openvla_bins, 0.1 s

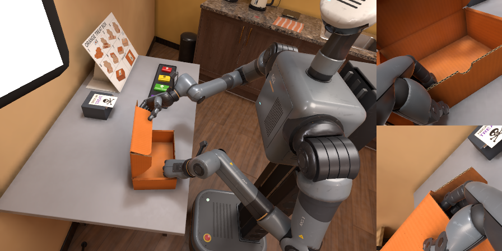R -164 -29 829, -29 80 -53, -89 -2 46, 33, tips 20 21 124, 26 70 124, 6 71 124, -15 71 121. L -58 184 885, -5 41 91, 100 9 2, 0, tips 17 -38 123, 24 -52 124, 6 -51 123, -13 -48 120. Base. Camera 804, 12 -68 -73

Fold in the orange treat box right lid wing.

129 127 129 128 128 128 99 128 123 128 129 134 128 128 132 128 128 132 128 128 128 128 128 128 128 1 128 128 128 128 128 128 128 128 128 128 128 128 128 128 128
